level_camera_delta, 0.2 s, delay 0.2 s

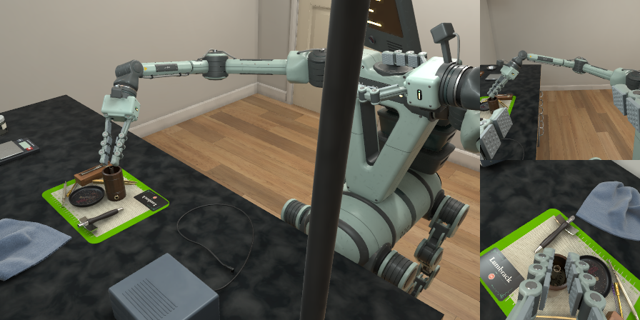R -329 528 909, -12 67 -73, -99 0 16, 16. L 227 256 748, -62 14 78, 74 -24 63, 114. Camera 644, 0 51 86, 100 1 0

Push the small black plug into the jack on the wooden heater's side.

R501494500500525499554 L443559474475501482438
